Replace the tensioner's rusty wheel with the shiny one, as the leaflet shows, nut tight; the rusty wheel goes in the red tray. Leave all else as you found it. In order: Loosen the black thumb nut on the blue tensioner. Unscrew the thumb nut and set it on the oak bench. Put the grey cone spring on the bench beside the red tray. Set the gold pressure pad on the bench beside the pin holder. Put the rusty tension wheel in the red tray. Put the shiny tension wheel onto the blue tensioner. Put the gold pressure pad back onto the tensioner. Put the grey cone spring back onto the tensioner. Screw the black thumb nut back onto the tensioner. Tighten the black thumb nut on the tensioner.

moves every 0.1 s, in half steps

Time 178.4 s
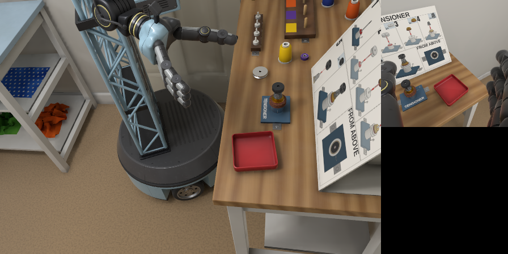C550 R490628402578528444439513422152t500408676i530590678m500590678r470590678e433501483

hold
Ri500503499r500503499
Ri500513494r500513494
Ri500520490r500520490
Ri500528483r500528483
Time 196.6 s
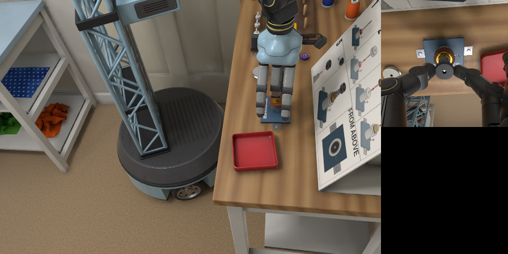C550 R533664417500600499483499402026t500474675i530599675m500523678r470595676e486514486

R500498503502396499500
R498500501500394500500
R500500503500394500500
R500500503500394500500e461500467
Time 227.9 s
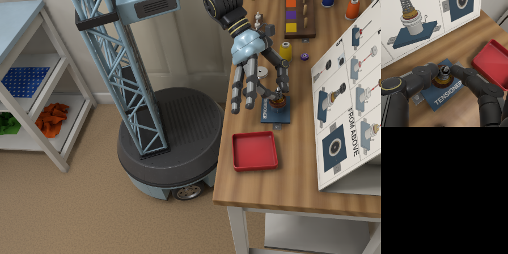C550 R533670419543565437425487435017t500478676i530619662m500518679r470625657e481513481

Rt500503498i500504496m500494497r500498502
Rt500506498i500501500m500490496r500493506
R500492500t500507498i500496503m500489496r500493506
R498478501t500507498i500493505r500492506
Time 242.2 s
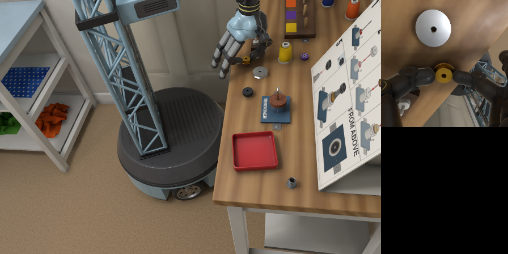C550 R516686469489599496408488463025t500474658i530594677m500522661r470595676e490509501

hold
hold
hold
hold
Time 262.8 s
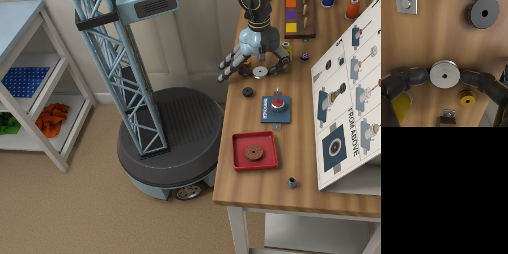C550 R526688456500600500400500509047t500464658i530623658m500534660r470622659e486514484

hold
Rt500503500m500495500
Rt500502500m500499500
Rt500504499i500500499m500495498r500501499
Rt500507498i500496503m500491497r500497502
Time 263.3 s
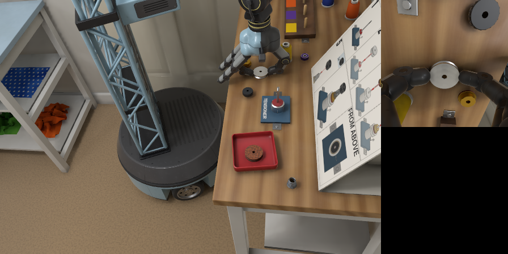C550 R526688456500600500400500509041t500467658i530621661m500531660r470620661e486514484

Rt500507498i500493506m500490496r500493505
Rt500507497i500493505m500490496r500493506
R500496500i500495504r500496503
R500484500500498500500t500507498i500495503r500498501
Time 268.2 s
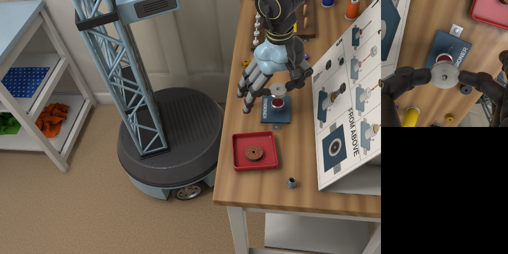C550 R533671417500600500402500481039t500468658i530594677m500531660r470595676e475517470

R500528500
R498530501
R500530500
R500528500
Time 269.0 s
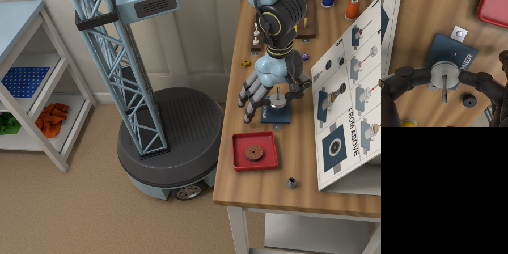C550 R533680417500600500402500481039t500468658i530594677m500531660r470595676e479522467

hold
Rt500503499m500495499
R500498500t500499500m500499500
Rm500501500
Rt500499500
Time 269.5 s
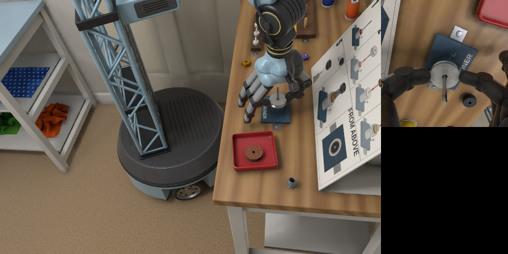C550 R533680417500600500402500481043t500467658i530594677m500533661r470595676e479521467

Rt500499500
Rt500499500m500501500
Rt500496500m500503501
R500498500m500504501
R500484500i500504498m500502500r500504498
R499470506i500516491r500515492e483482510
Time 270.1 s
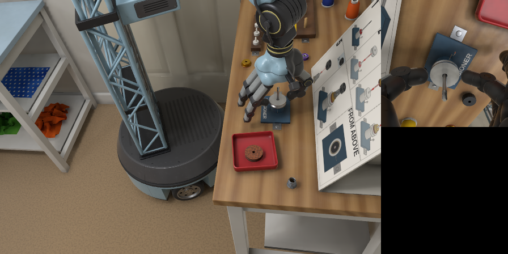C550 R534678416500600500402500481049t500463658i530596676m500536661r470597675e479521467

R491468531500496500500i500517491r500520489
R479478563500492500500i500516490r500519488
R471490593500490500500i500515489r500515489
R464498610500490500500i500512490r500510492
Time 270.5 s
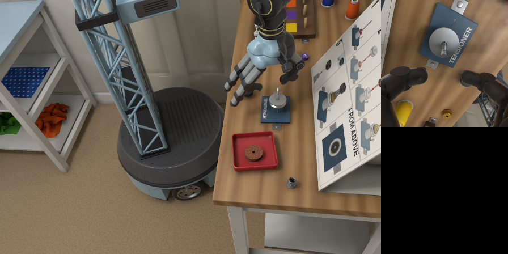C550 R529674430500600500403500476050t500463658i530618663m500535661r470620661e475514474

R461506620500490500500i500509493e483464552
R461510620500488500500r500503497
R461512620501488502500
R465514618503488500500
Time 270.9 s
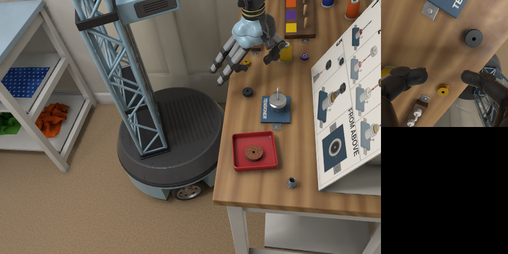C550 R521676454500600499405500469050t500463658i530624657m500535661r470624657e473507485

R468522605503490500500
R471528583501490502500
R482532553501492502500i500500499e518506504
R491530529e517512490
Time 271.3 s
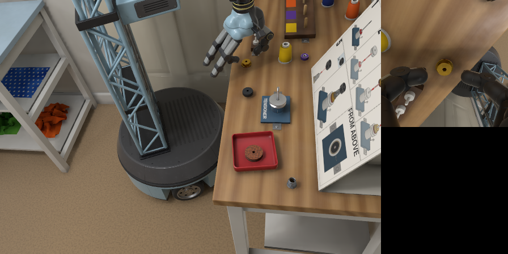C550 R516682469500600499407500463050t500463658i530623658m500535661r470624657e476506491

R497518510i500501499
hold
hold
hold
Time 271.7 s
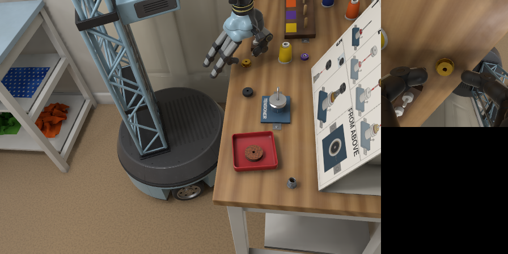C550 R516683470500600500407500463050t500463658i530625657m500535661r470624657e477507490

R500500500
R500502500t500503499m500496499
R500508500t500505499m500495499
R500512500t500505500
R500512500t500503500m500495500
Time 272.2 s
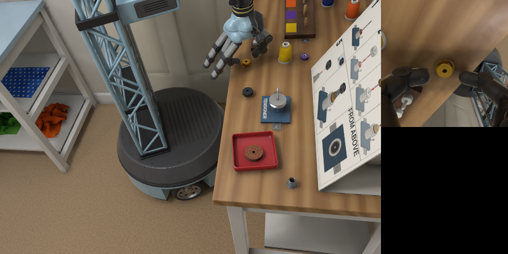C550 R516685470500600500407500463042t500466658i530625657m500531660r470624657e478508489

R498510501t500503500
R497512500i500499501m500498499r500500501
R500512500t500505499i500495504m500496498r500496503
R500512500t500499500i500499500m500499500r500501500
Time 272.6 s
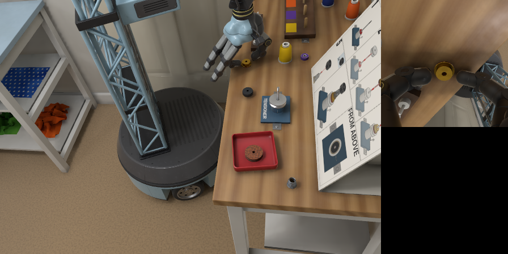C550 R516687470500600500407500463035t500469658i530623658m500528659r470624658e480509488

R500510500t500501500i500499501m500497500r500499501
R500508500i500503498m500501501r500503498
R500506500
R500504500i500501499
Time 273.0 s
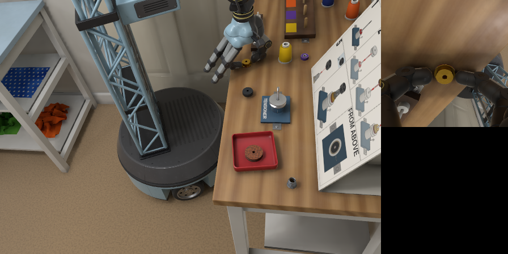C550 R516689470500600500407500463034t500470658i530625657m500527660r470625657e482510487

R498504501
R500500500
Ri500503497m500502501
Rt500500501
Rm500501501
hold
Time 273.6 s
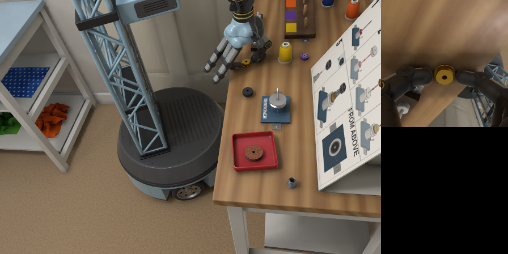C550 R516689470500600500407500463034t500470658i530622659m500527660r470625657e482510487

hold
R498500501t500503500i500502498m500498500
R498498501t500505500m500495500
hold
Rt500504500i500503497m500495500
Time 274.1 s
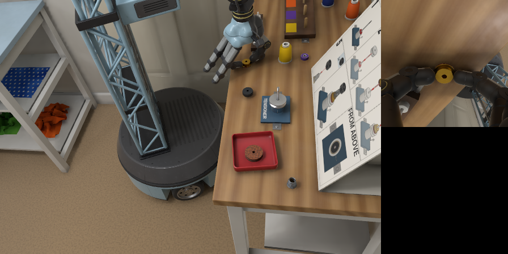C550 R516689470500600500407500463026t500474658i530621660m500523660r470625657e482510488

Rt500503500m500495500
Rt500499499i500503497m500498499r500499501
Rt500501498i500501499m500494497r500497503
Rt500504497i500497503m500491496r500492506
Rt500505497i500493505r500491508
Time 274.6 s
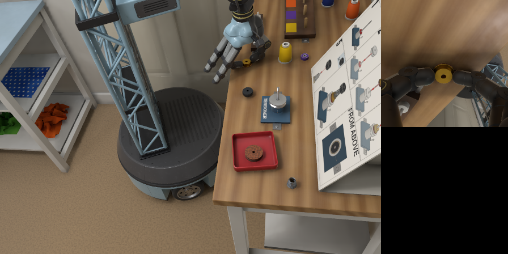C550 R516689470500600500407500463025t500473658i530619662m500522660r470621660e482510488

R500498500t500507497i500492506m500490496r500492506
R502486499i500492506r500492506
R502470493i500492505r500492506
R509458469500502500500i500494504r500492505
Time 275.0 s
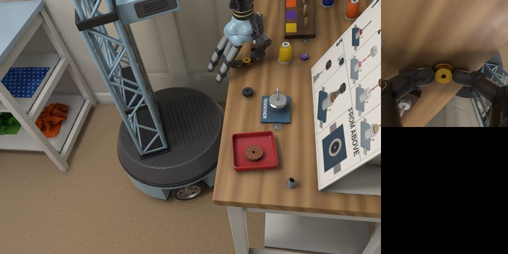C550 R516686469500600500407500463025t500474658i530609669m500522660r470611668e480508489

R516456441500504500500r500492505
R529452414500506500500i500496502r500495503
R534448404500506500500r500495503e467498475
R534446398500506500500
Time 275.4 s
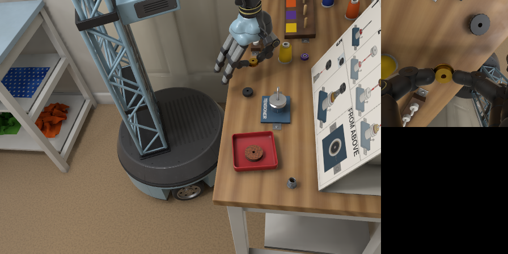C550 R521676455500600500406500466025t500474658i530603673m500522660r470604673e473507487

R534448394500506500500i500496502
R535450395500506500500
R534450398500506500500i500496502r500499500
R529458407499506498500e495516469
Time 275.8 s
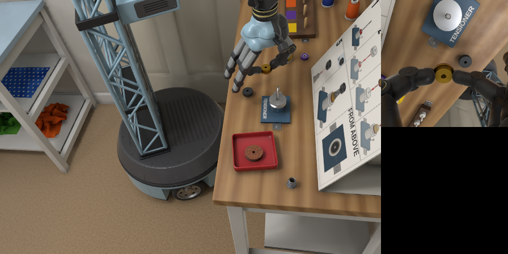C550 R528666434500600500405500470025t500474658i530600674m500522660r470601674e471508481

R525470419499504498500i500497501r500498501
R517484443499504498500i500497501r500497501
R514496465
R505502484500502500500i500498501r500497501
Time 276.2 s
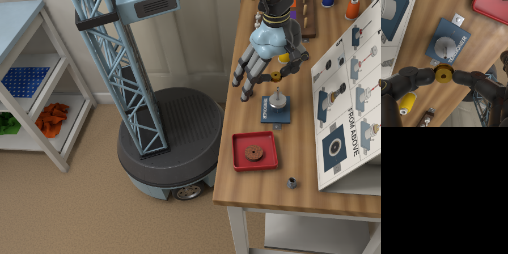C550 R532662421500600500404500473025t500474658i530596676m500522660r470597675e471511476

Rr500497501
R500500500
hold
hold
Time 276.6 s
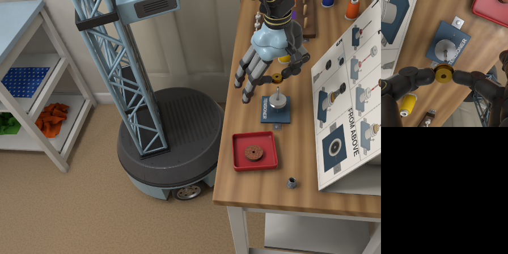C550 R533662420500600500404500473025t500474658i530595676m500522660r470595676e471512476

R499500498
R501502494
R501506492
R500508490
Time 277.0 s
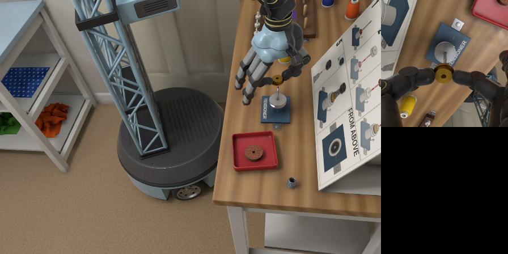C550 R533663419500600500404500473025t500474658i530595676m500522660r470595676e471512475

R500508490
R500506490
R502508493
R500508497
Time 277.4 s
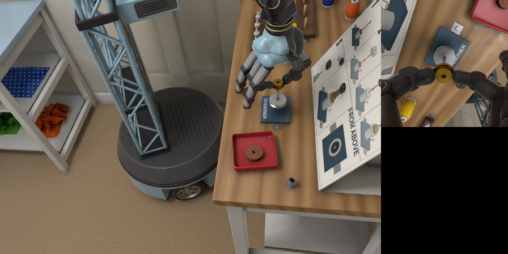C550 R533665417500600500404500473025t500474658i530595676m500522660r470595676e472514473

R500510500
R500510500
R500512500
R500500500
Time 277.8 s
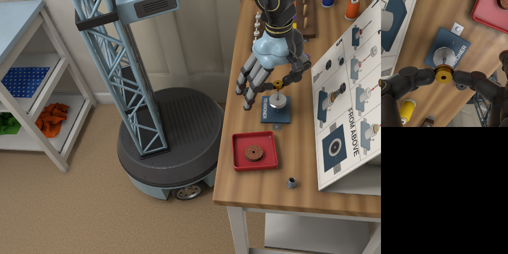C550 R533666417500600500404500473025t500474658i530595676m500522659r470595676e473514473

hold
hold
hold
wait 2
R498490504
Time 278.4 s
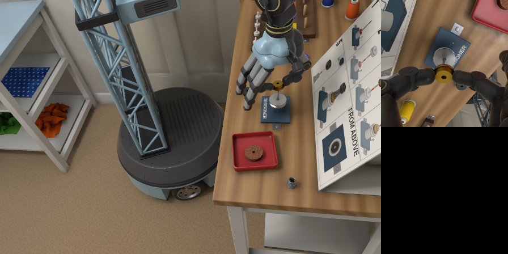C550 R533666417500600500404500473025t500474658i530595676m500522660r470595676e473514473

R499480508
R498478514
R499486518
R499494513
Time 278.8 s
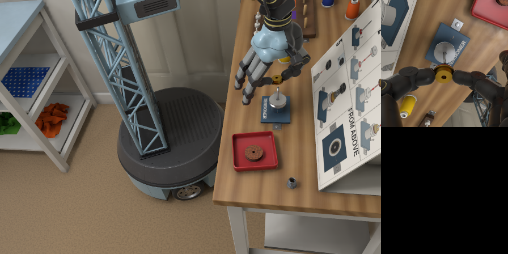C550 R533662420500600500404500473025t500474658i530595676m500522660r470595676e472512476

hold
hold
hold
R500500497503500500500
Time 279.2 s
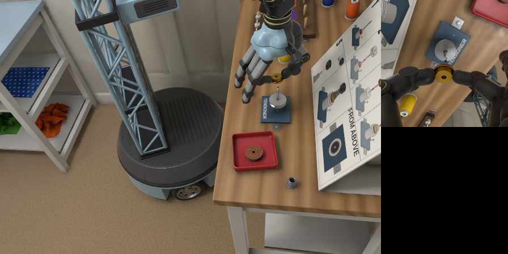C550 R533662420500600500404500473025t500474658i530595676m500522660r470595676e472512476

R501502494507500502500
R502504489511500505500
R502506486514500505500
R501506487515500507500
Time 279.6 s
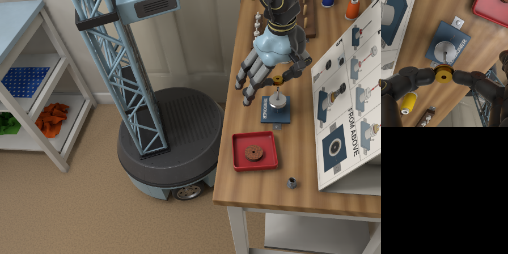C550 R533663418497600508404499473025t500474658i530595676m500522660r470595676e472515472

R501506487515500507500
R503506490511500505500
R502508493507500502500
R500510497
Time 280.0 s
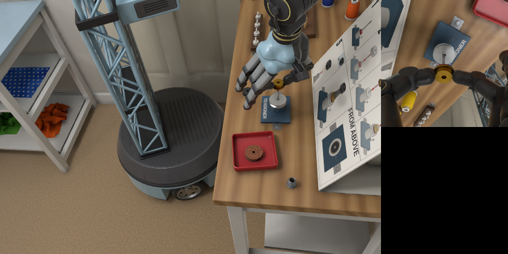C550 R533664417494599515404498473025t500474658i530595676m500522660r470595676e474519467

R499512498
R500512500
R498512501
R500512500
